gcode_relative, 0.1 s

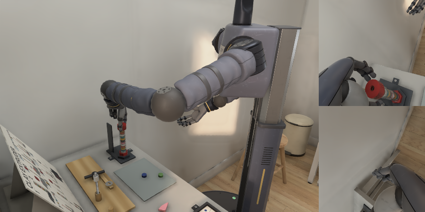R 272 -201 95, 94 32 11, 20 -25 -95, 96, tips 15 -12 123, 21 106 124, 4 106 125, -13 107 122, -28 104 102. L 531 115 166, 0 1 -100, -10 100 1, 48, tips 15 -15 124, 24 -78 125, 7 -78 125, -10 -41 63, -22 -40 57. Base. Camera 279 1027 638, 9 -92 -38, -100 -10 0

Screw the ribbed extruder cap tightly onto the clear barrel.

T2 G91 G1 X0.0 Y-0.2 Z0.6 A-0.1 B0.0 C8.2 S48.5
T2 M100 (ring) 0.0 -0.2 1.0
